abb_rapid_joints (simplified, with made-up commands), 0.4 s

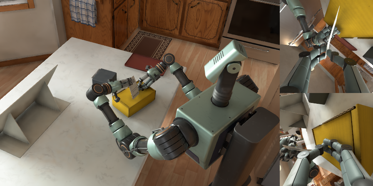R joints 30 5 90 61 -98 121, 585 -81 1011, 16 81 -56, -11 -55 -83, 0, tips 0 -4 144, 12 0 145, -12 0 145. L joints 36 -2 84 73 -94 -110, 587 -4 1094, 5 -96 -26, 75 21 -63, 0, tips 0 7 144, 12 -4 146, -12 -6 146. Torso joints 721. Base. Camera -290 760 2073, 53 -52 -67, -67 -74 4
T_ROB_R: MoveAbsJ [30.3,5.5,90.1,60.7,-98.2,121.2], v10, fine, tool0;
T_ROB_R: g_MoveTo 0.0;
T_ROB_R: Set_thumb [0.0,-4.1,143.8];
T_ROB_R: Set_index [11.5,0.1,144.9];
T_ROB_R: Set_middle [-11.5,-0.5,144.7];
T_ROB_L: MoveAbsJ [35.7,-2.2,83.6,73.1,-94.3,-110.2], v10, fine, tool0;
T_ROB_L: g_MoveTo 0.0;
T_ROB_L: Set_thumb [0.0,7.2,144.5];
T_ROB_L: Set_index [11.5,-4.1,146.2];
T_ROB_L: Set_middle [-11.5,-5.8,145.9];
Set_torso [720.6];
Set_base [0.0,0.0,0.0];

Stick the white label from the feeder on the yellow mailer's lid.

T_ROB_R: MoveAbsJ [30.2,5.5,90.1,60.7,-98.1,121.1], v10, fine, tool0;
T_ROB_R: Set_thumb [0.0,-6.1,143.7];
T_ROB_R: Set_index [11.5,3.1,145.9];
T_ROB_R: Set_middle [-11.5,2.5,145.7];
T_ROB_L: MoveAbsJ [36.0,-2.3,83.2,73.1,-94.5,-109.6], v10, fine, tool0;
T_ROB_L: Set_thumb [0.0,-7.2,136.8];
T_ROB_L: Set_index [11.5,6.9,140.9];
T_ROB_L: Set_middle [-11.5,5.8,140.2];
